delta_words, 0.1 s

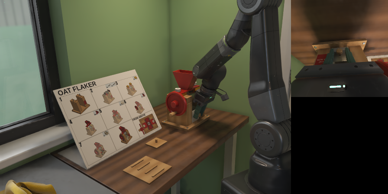R 225 451 1140, -26 94 22, -66 -1 -75, 36. Base. Camera 503, -1 30 95, 100 5 0

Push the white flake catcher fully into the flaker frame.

R right 6 up 3 near 4 tipaway 0 open 1 B500500500
